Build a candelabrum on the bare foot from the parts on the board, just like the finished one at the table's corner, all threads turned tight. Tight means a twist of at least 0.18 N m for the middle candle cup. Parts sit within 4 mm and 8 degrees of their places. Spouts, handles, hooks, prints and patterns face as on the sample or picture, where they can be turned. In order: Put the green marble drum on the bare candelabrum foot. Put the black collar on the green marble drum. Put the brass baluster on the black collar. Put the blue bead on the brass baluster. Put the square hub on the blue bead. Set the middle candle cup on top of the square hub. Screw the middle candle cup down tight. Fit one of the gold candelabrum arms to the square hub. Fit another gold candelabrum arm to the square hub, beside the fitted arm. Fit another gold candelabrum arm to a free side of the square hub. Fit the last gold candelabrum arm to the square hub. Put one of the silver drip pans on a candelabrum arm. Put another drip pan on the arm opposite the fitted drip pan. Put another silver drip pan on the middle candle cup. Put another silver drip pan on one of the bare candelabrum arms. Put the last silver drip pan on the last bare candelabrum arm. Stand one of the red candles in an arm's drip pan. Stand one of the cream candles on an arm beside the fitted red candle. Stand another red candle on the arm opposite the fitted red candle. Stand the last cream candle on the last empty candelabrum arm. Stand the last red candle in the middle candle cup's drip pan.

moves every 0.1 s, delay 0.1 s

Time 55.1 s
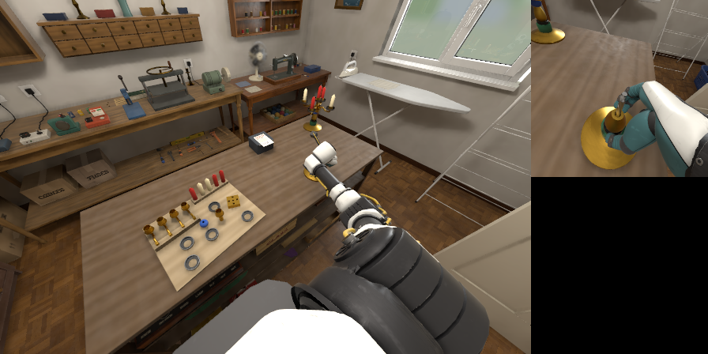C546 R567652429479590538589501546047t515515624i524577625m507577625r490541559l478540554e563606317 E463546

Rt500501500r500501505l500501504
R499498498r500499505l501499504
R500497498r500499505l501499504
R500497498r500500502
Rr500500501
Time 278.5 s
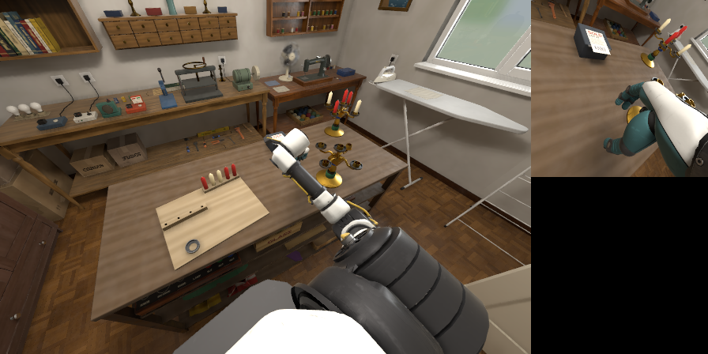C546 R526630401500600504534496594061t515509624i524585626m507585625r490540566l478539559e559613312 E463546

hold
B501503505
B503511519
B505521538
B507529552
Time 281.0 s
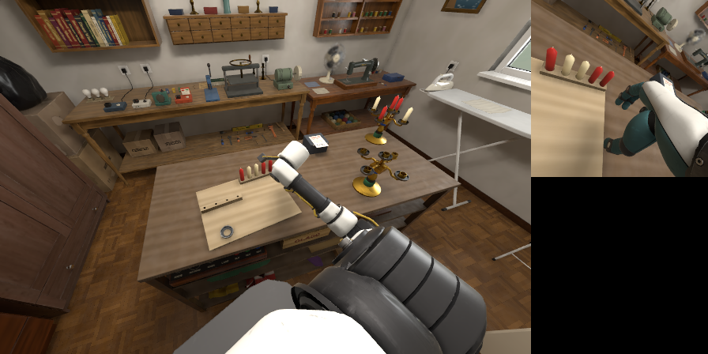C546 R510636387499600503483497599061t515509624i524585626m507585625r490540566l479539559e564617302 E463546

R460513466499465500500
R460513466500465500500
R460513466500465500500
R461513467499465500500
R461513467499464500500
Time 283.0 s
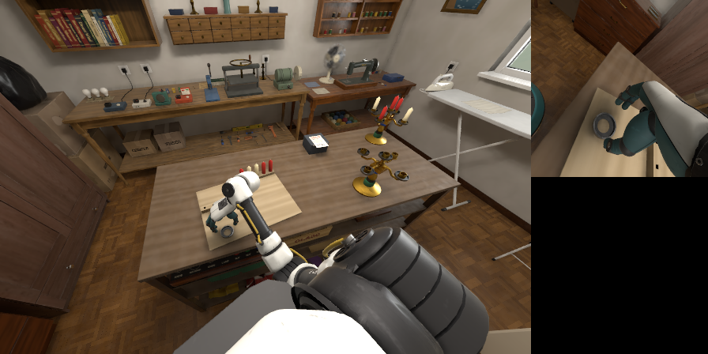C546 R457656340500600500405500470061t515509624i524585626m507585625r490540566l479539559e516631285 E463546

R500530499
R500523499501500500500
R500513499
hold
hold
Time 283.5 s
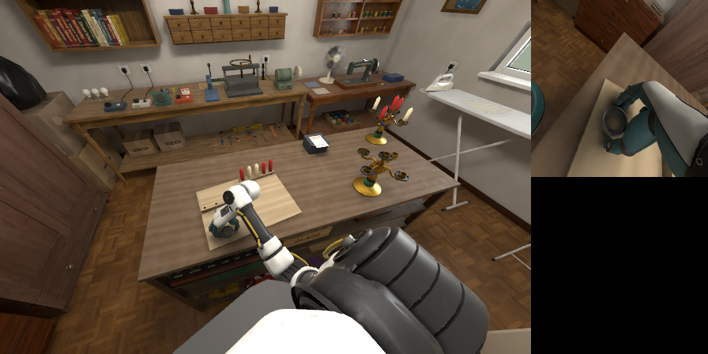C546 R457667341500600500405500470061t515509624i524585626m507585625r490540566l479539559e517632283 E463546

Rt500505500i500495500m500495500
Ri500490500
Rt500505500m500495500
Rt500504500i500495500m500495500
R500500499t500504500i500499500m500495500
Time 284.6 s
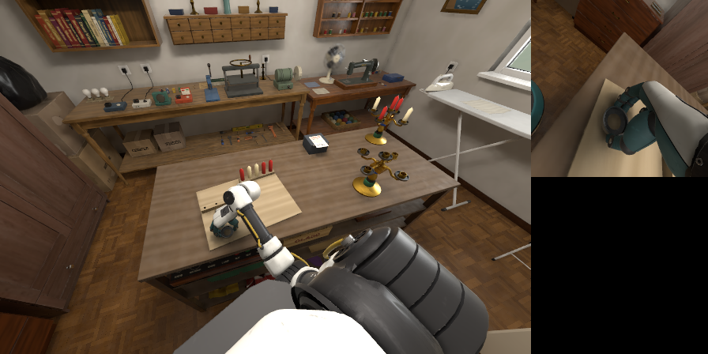C546 R457667341499600500405500470045t515517624i524577626m506576625r490540563l479539556e517632283 E463546

Rt503530492i498481496m500485496r500500497l500500498
Rt502523495i498485497m500489497r500500497l500500498
Rt502517497i498488498m500492498l500500498
R500497499t501512498i498490499m500494499r500501497l500501498
R502488500500502499500t501509499i499492499m500496499l500501498
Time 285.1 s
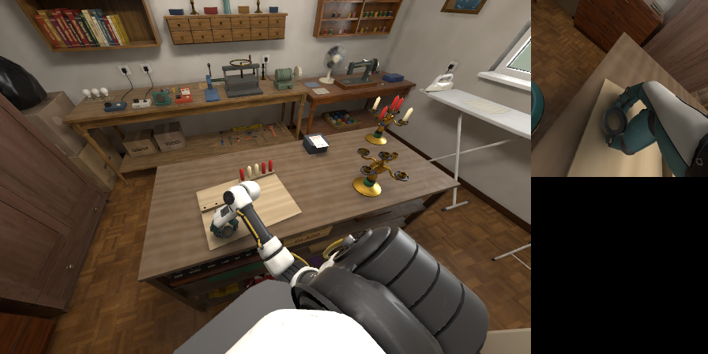C546 R457667341500600500405500470046t515516624i524577626m506576625r490540559l479540553e517632283 E463546

R507478503500505499500
R521476512501515500500t502515498i499490499m500494499r500502499l500501499
R536481520501524500500t502523496i498487498m500491498
R548484525500530500500t503528494i498485497m500489497
R550484526500532500500
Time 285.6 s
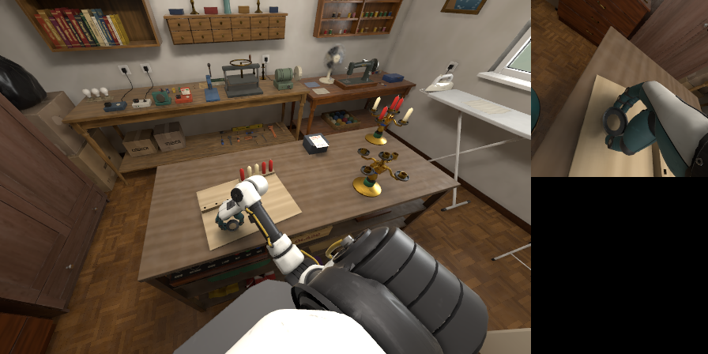C546 R468659346501600501400501493046t515515624i524576626m506576625r490542556l478542551e534632286 E463546

R548484525500532499500t503525495
R544485524500530499500t502524495i498486497m500491497r499501499
R535488520500525499500t502522496i498487498m500492498
R526491514500518500500t502521496
R514495507500510500500t502520497i499488498m500493499
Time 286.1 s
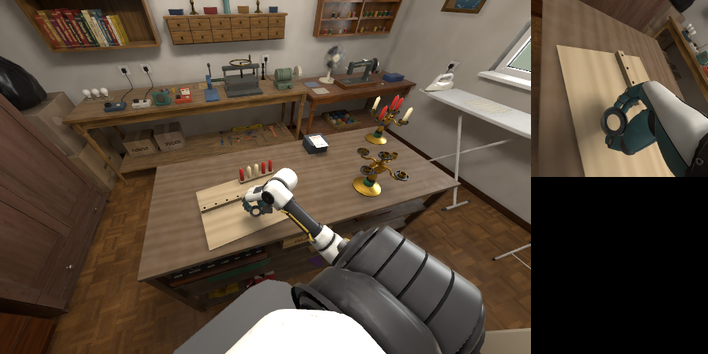C546 R489653358501600500409501541046t515515624i524576626m506576625r490543556l478542551e561623291 E463546

R504497503
Rt502519497i499488498
Ri499489498m500493498
R499499499t502517497m500494498
Ri498490498 B501497498
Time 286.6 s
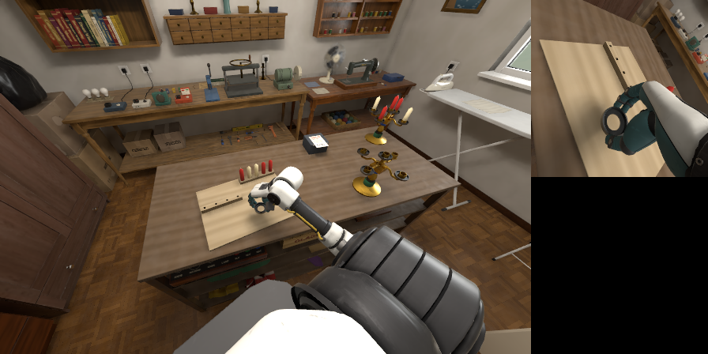C546 R491652360501600500411501546046t515515624i524576626m506576625r490543556l478542551e564622292 E463546

Rt502516498 B502488490
Rt502519497i498489498 B503476480
Rt502523496i499487498m500491498 B504465470
Rt502525495i499486497 B505457465
Rm500490498 B506454462
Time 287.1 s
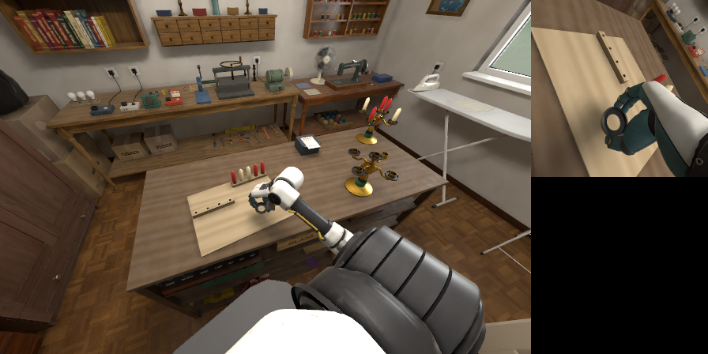C546 R493652360502600500411501546046t515515624i524576626m506576625r490543556l478542551e568622294 E463546

Rm500491498 B506456464
Rt502524496 B505462468
Rt502523496i498487498m500492498 B503473477
Rt502522496 B502485487
Rt502521496i498488498
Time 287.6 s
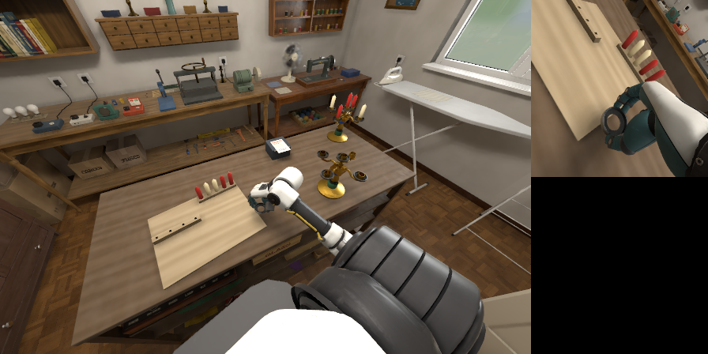C546 R490652358501600499411501546046t515515624i524576626m506575625r490543556l478542551e562623289 E463546

R497498497501500499500t502520497m500493498
Rt502519497i499489498
Rm500494498
hold
hold
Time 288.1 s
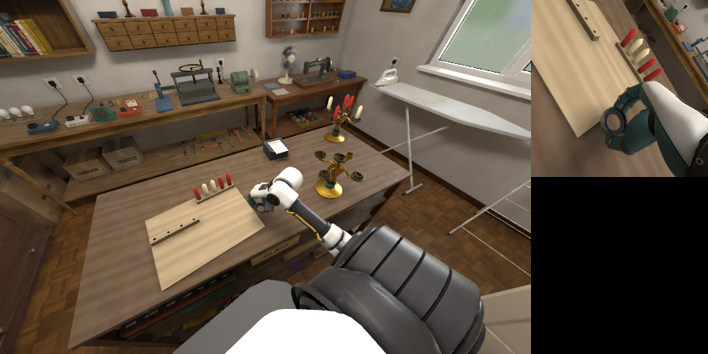C546 R492652360502600500411501546046t515515624i524576626m506576625r490543556l478542551e564622292 E463546

hold
Rt502521497i498488498m500493499
R497497499
hold
R501498502500502500500
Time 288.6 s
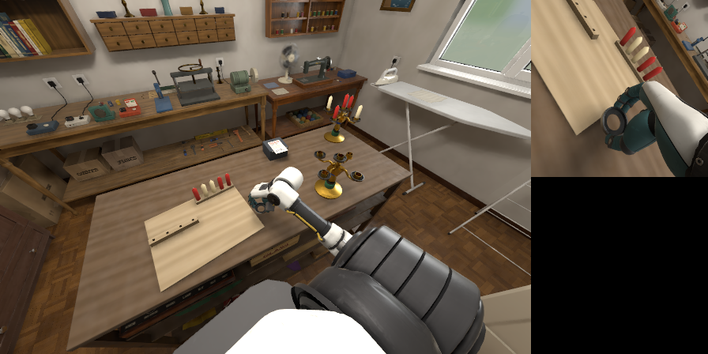C546 R491652359502600500411501546046t515515625i524576626m506576625r490543556l478542551e563622291 E463546

R507494514500507500500t502519497
R513489528500514500500
R519482541500521500500
R524479547500526499500
R527475548500528499500t501518497i499489498
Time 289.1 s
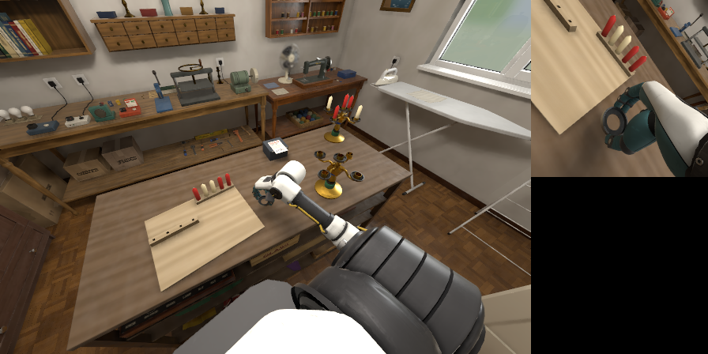C546 R498647372502600499423502564046t515515625i524576626m506576625r490543556l478542551e567616300 E463546

R530474547500529499500
R533474544500530500500
R535474543500531500500
R538474540500531499500
R540474537500531499500
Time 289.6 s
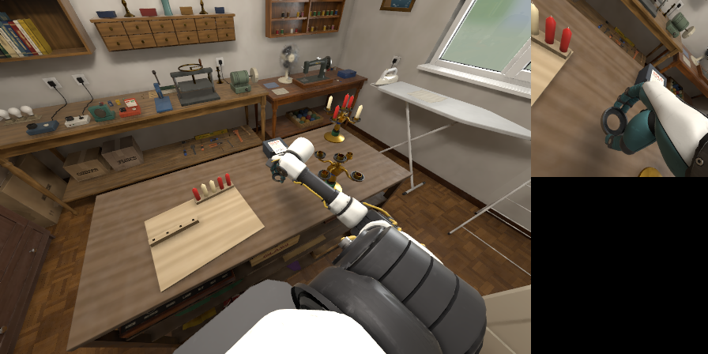C546 R514635395501600498465503594046t515515625i524576626m506576625r490543556l478542551e569607312 E463546

R544474534500532499500
R546475531500533500500
R549477527500533500500
R550480524500532500500
R552482519499532499500
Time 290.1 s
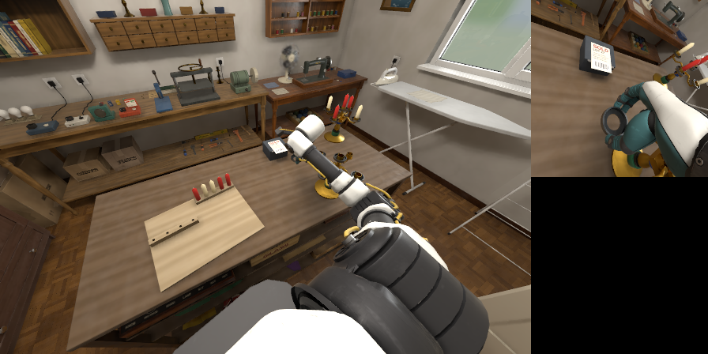C546 R537624411499600496520504598046t515515625i524576626m506576625r490543556l478542551e569598320 E463546

R554485516499532499500
R557488512500532499500
R559492508500533500500
R560495503500532500500
R560499500500531500500
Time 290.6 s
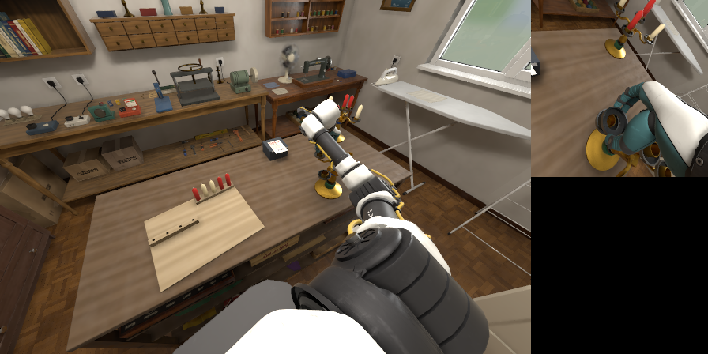C546 R565619418496600496570505572046t515515625i524576626m506576625r490543556l478542551e568591325 E463546

R558503497500529499500
R554505495500527499500
R544506493500522500500
R532506493500515500500
R517503495500508499500
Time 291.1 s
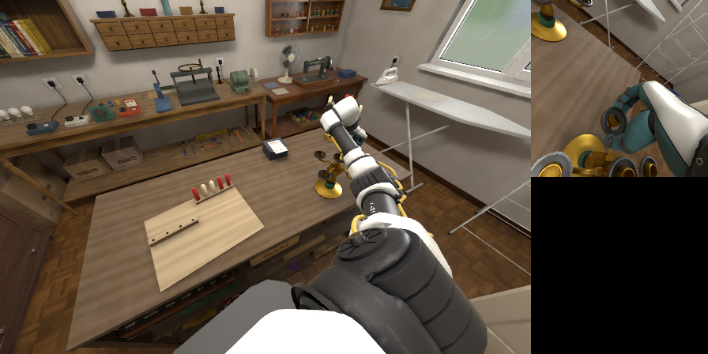C546 R592621417495600498594506534046t515515625i524576626m506576625r490543556l478542551e568587328 E463546

R505500497500503499500
R499498498
hold
hold
R499500498
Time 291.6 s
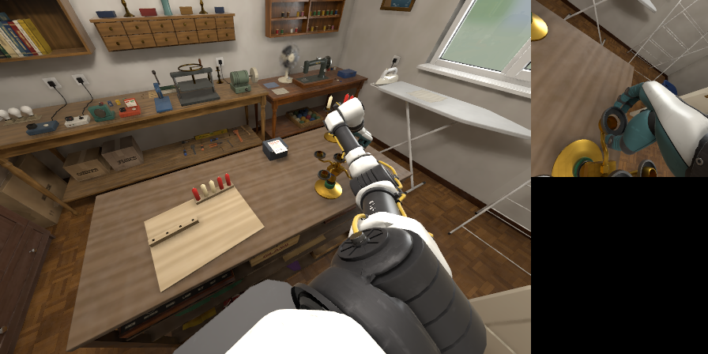C546 R595622416495600498595505529046t515515625i524576626m506576625r490543556l478542551e567587329 E463546

R499504498498499499500
R499507498
R498509498
R499509497
R498512497
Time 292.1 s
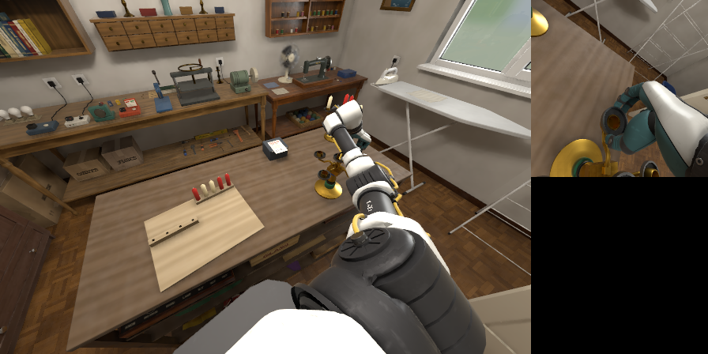C546 R595626416496600496595505530046t515515625i524576626m506576625r490543556l478542551e565588329 E463546

R499510497
hold
hold
hold
hold
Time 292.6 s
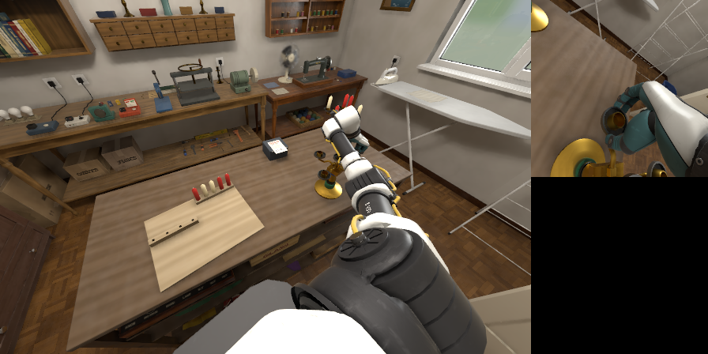C546 R594630416496600496595505530046t515515625i524576626m506576625r490543556l478542551e565589329 E463546

hold
hold
R499497497
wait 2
Rt501517497m501493498
Rt500508499i499495499m500497499
Rt500499500i500501500m499500500
Rt500498500i500502500m499502500
Rt500496500i500504500m500504500
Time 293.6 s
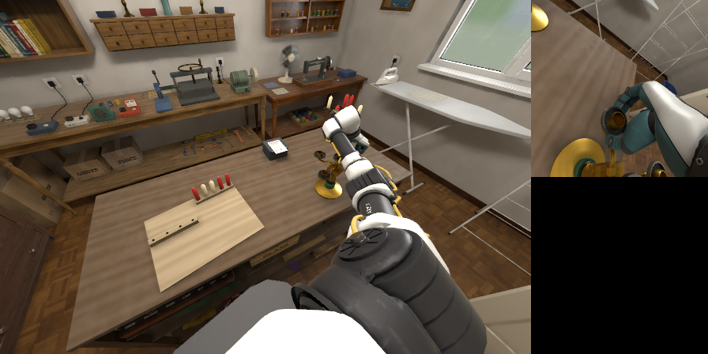C546 R594629416496600496595505530049t515514625i524578626m506577626r490543556l478542551e565589328 E463546

Rt500494500i500507500m501507500r500498502l500499502
Rt500496500r500499504l501498503
Rt500499500i500503500r500497504l501498505
Rm500501500r500499506l500499504
Ri500499500r500500504
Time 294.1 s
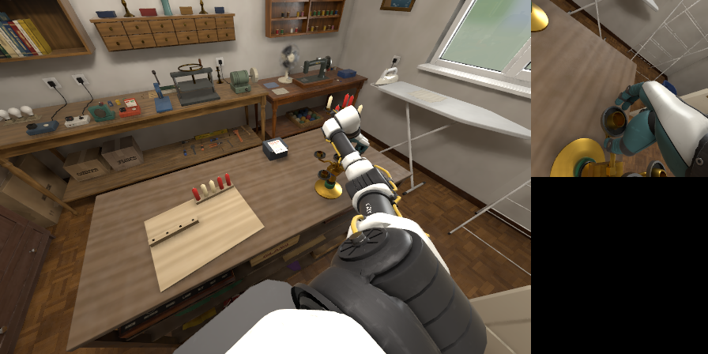C546 R594629416496600496595505530061t515509625i524585626m506584626r490541560l479540555e565589328 E463546

Rr500500504l500500502
R499494498l501500502
R499488498r500500502
R500481498l501500502
R501476499r500500501
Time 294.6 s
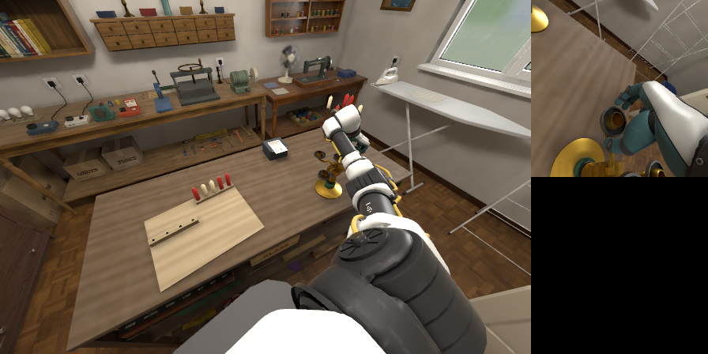C546 R594627416496600496595505530060t515510625i524584626m506584626r490540565l479539558e566588329 E463546

R501479499
R500488498
hold
hold
hold
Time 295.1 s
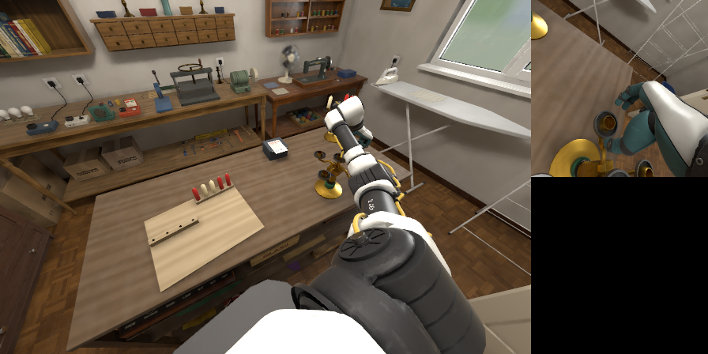C546 R595621416496600496595505530060t515510625i524584626m506584626r490540566l479539560e566586330 E463546

R482496499500496500500t500507500i500494500m500493500
R463494501500492500500t500512500i500489500m500488500
R445494502500488500500t500502500i500496500m500495500
R437494501501485499500t501512498i499494499m500495498r500500499l500500499
R432496501501484499500t500503500i500496500m500497500r500499500l500499500
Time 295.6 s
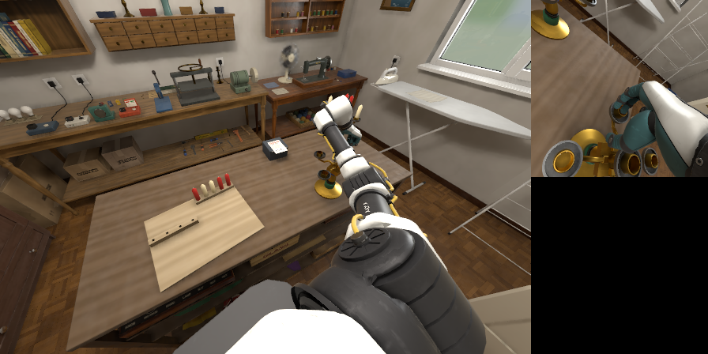C546 R576620417497600496590504544043t515518624i524576626m506576625r490540566l479539559e561592329 E463546

R432498500501484500500t500503500i500496500r500500501
R433501499500484501500t501510498i500494499m500494499r500500499l500500499
R433503498500484500500t502526493i498486497m500487496r500500497l501501498
R432504497501484500500t500498500i500501500m500501500r500501500l501500500
R433505496501484500500m500505502r500500501l500500501
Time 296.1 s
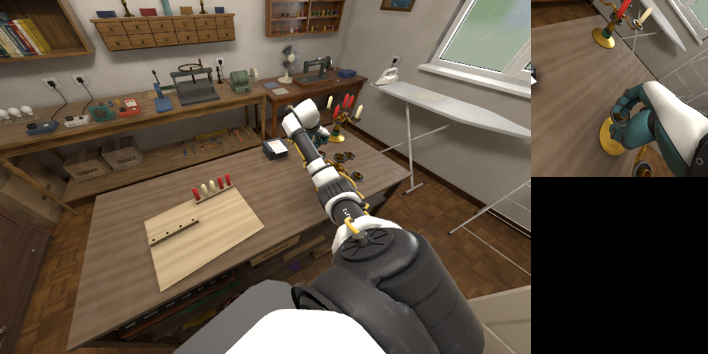C546 R543621417499600496574503567013t516537621i523564624m506565623r490540564l479539558e543602329 E463546

R434507494501484500500r500500502
R434509493501484500500
R435510492501484500500
R435511492501484500500
R435513491501484500500
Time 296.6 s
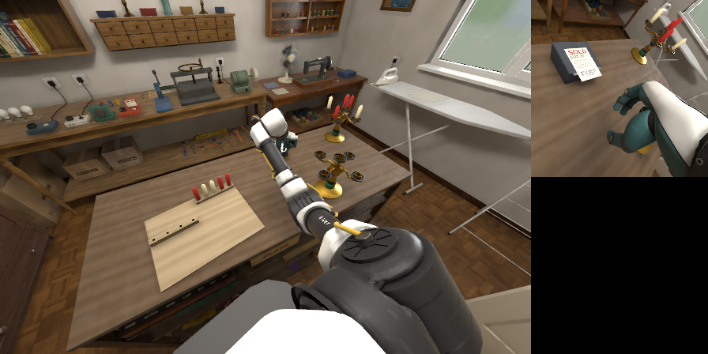C546 R510626415500600498553502585036t515521624i524572625m506572625r490540566l478539559e522609325 E463546

R435513489501484501500
R436513488501484501500
R437514487501485501500
R437515486501485500500
R437515485501485500500
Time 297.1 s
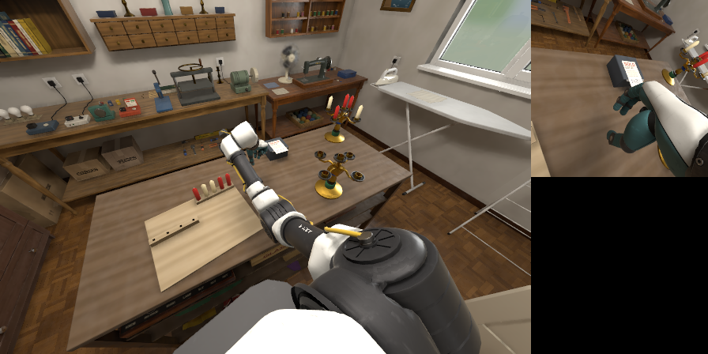C546 R478634410501600499528501596036t515521624i524572625m506572625r490540566l478539559e502611317 E463546

R439515485501485500500
R442514485500485501500
R453511487500488501500
R465507489501491501500
R481504493
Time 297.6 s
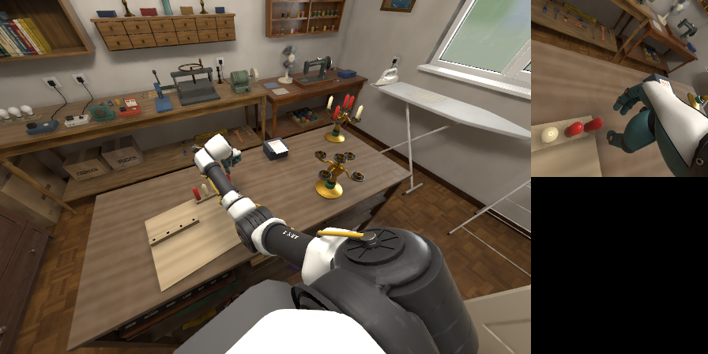C546 R453641404500600500506500600036t515521624i524572625m506572625r490540566l478539559e490608311 E463546

hold
hold
hold
hold
hold
R501498499
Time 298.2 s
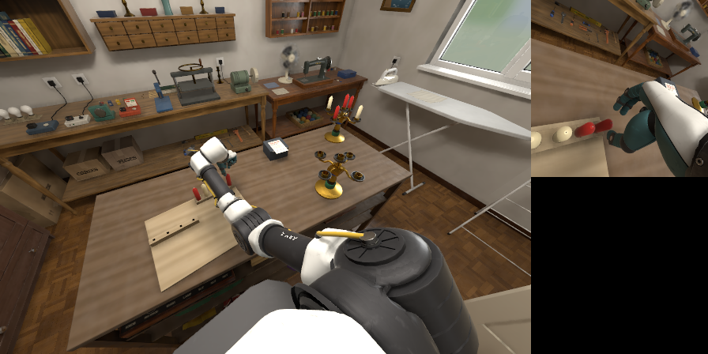C546 R451641403500600500505500600036t515521624i524572625m506572625r490540566l478539559e489608310 E463546

hold
hold
hold
R500512499
R501524499
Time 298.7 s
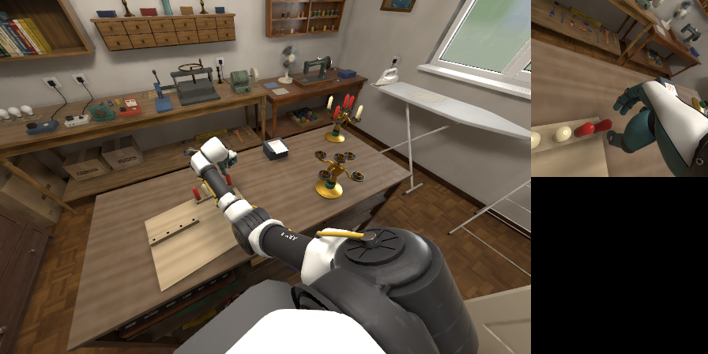C546 R451643404500600500505500600036t515521624i524572625m506572625r490540566l478539559e489608310 E463546

R501529498
R500521499
R500511499
hold
R500499498
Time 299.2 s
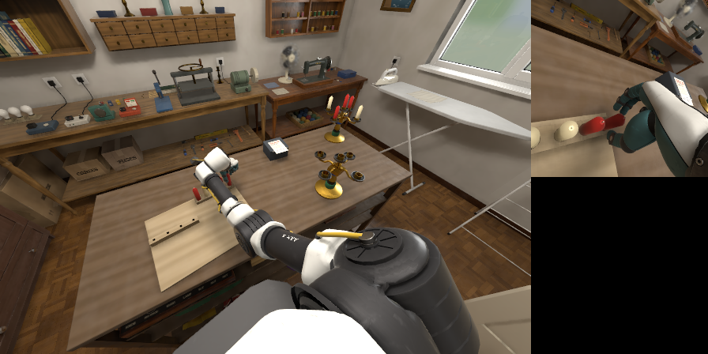C546 R451653403500600500505500600036t515521624i524572625m506572625r490540566l478539559e490610309 E463546

hold
hold
Rt500511501i500488500m500488500
hold
Rt500512500i500489500m500492500
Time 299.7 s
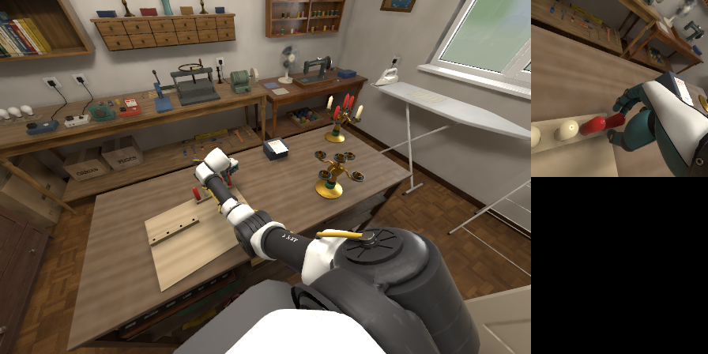C546 R451653403500600500505500600020t515529625i524563626m506563626r490540566l478539559e490610309 E463546

Rt500505500m500495500
Rt501508497i499496499m500495498r500500499
R500498499t503523491i498489495m499488494r500500497l501500498
Rt504533485i497484493m499485491
Rt503529487i497486494m499487493r500500497l501501497
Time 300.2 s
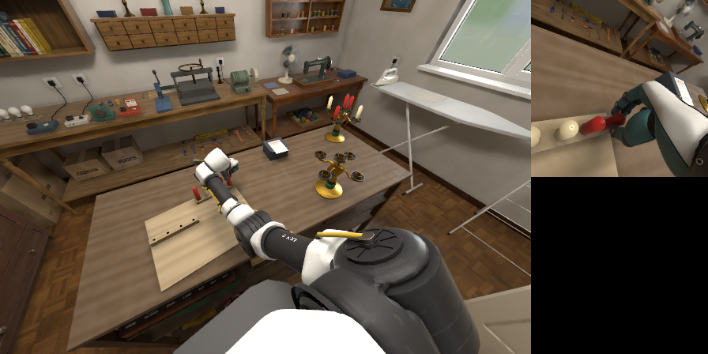C546 R451653403500600500505500600012t515533624i524560625m506559625r490540564l479539558e490610309 E463546

Rt503531486i497483494m499485493r500500497
Rt504531486i497482493m499484492r500500497l501500498
R501491499i497482493r500500497l500500498
R502478499t503528487i496483493m500486493r500500497l500500498
R514469500500503500500t503526489i496485494m501487494l500500498
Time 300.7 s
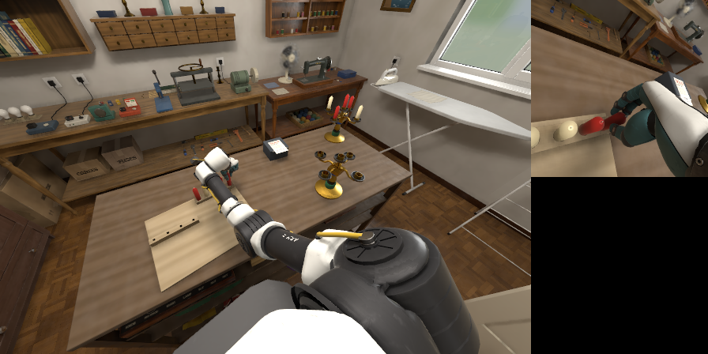C546 R452650403500600500505500600011t515534624i525560625m505559625r490540560l479540554e490610309 E463546

R534468502500508500500t503524490m501488494r500501497l500501498
R552471504499512499500t503523491i497486495l500501498
R560472504499515499500m500488495
R561472504499515500500t502522492m500489495r500501499l500501499
R561472504499515500500t502521492i497487495l500501499
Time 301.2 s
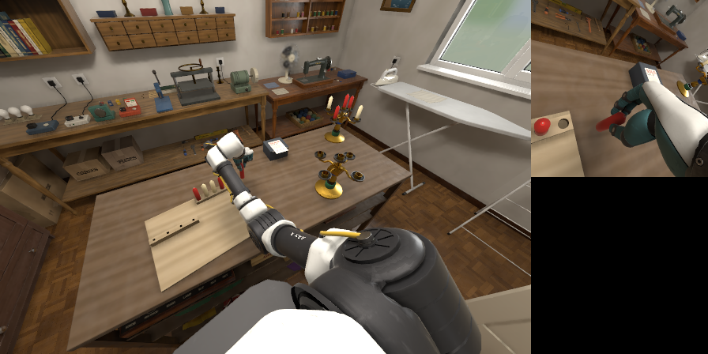C546 R475636406500600499525501597012t515533624i525561626m507560625r490541557l478541552e502613313 E463546

R560471505499515500500t501520493m499490495r499502499
R560471505499515499500
R561471505499515499500
R561472504499515500500t502521492
R561473504499515500500t503523491m500489495
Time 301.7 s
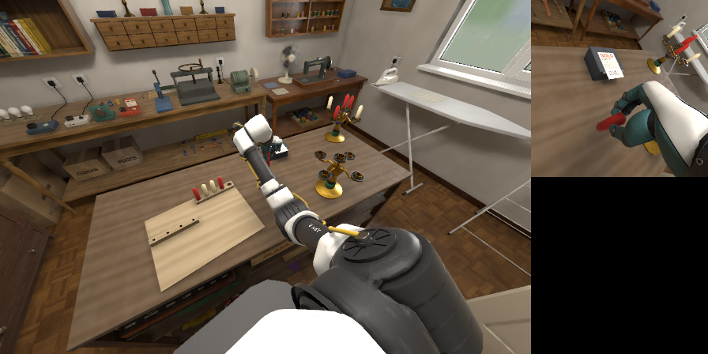C546 R505622409500600498548502587012t515533624i524560625m506559625r490543556l478542551e521611322 E463546

R562474504499515500500t503524491i497486495
R562475505499515499500t503526490i497485494m500488494
R563476505499515499500
R563478505499515500500
R564480504499516500500t503525490
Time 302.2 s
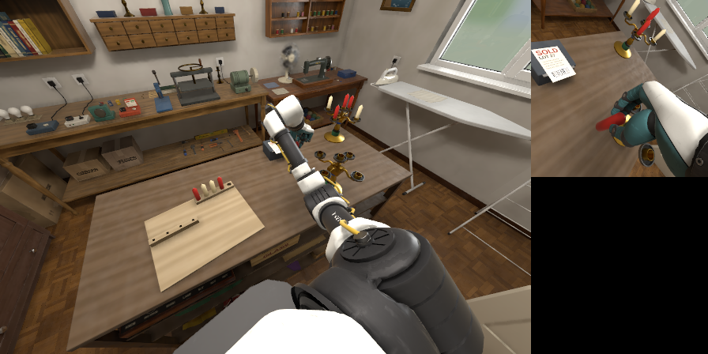C546 R536611411499600496569504572012t515533624i524560625m507559625r490543556l478542551e543602329 E463546

R565483504500516500500
R565485504500516500500t503524491i497486495m499489495
R565488505500516500500
R565491505499516500500
R564496505499516500500t503523492
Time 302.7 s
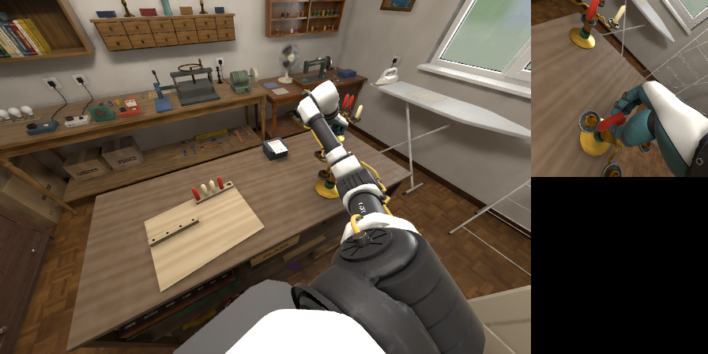C546 R569605414497600495586505550012t515533624i524560625m506559625r490543556l478542551e562589331 E463546

R563500504500515500500t503522492
R557503503500514500500i497487495
R545504502500511500500m500490495
R528503501500507499500
R512501499
